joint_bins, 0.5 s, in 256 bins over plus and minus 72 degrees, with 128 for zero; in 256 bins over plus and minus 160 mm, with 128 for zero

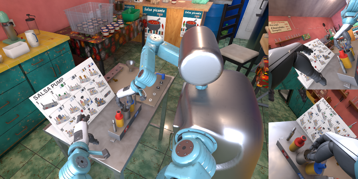R joints 115 22 -94 129 62 -89 100, 434 -21 129, 4 0 -100, 99 15 4, 15, tips 15 31 124, 21 61 125, 4 62 125. L joints 62 78 -51 120 127 -28 -25, 488 193 176, 15 -62 -77, -64 53 -56, 96, tips 15 12 123, 21 -106 124, 4 -106 125. Torso joints 226. Base. Camera 153 509 730, 30 -71 -63, -93 -36 -3

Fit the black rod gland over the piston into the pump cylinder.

138 139 137 130 143 129 115 45 128 126 128 128 131 128 128 130 128 129 128 128 128 127 128 129 255 128 128 128 128 128 128 128 128 128 127 128 128 128
